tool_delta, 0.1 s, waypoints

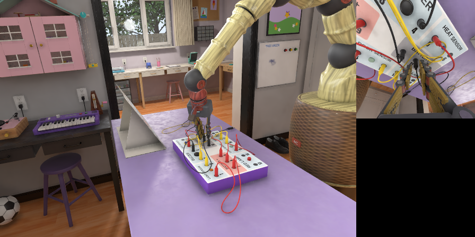R 91 402 896, 14 92 36, -91 -2 42, 21. Base. Camera 490, -2 34 94, 100 6 0

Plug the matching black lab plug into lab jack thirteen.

R493501446500512500505 B500501500
